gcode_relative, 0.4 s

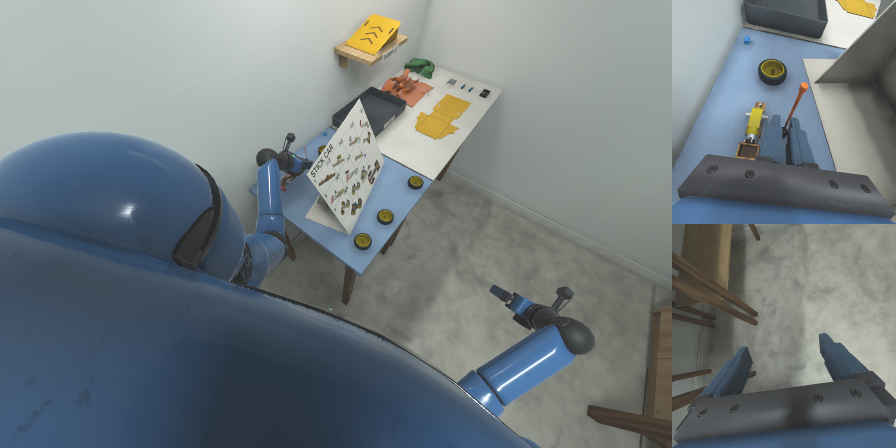R 511 -361 816, 54 13 -83, 2 -99 -14, 94. L 625 500 869, 76 -12 -65, -15 -99 0, 12. Base. Camera 88 35 1556, 43 26 -86, 52 -86 0

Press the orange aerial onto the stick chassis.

T2 G91 G1 X31.0 Y17.3 Z-4.9 A0.0 B0.0 C0.5 S1.2
